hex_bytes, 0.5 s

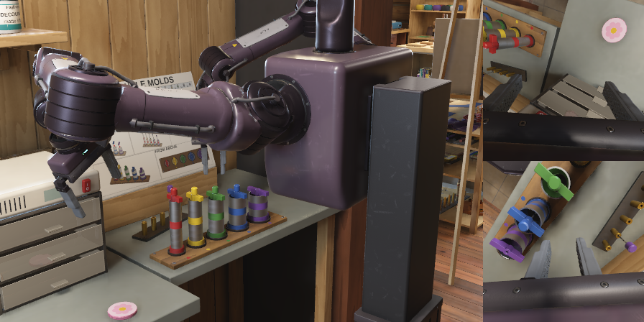R -75 484 1522, 1 100 0, -100 1 -1, 34. L -295 414 1159, 24 91 33, -47 41 -78, 110. Base. Camera 654, 0 29 96, 100 1 0

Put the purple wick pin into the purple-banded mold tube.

628D1E8957F77ED800B207FE8047FF800800800000800800800
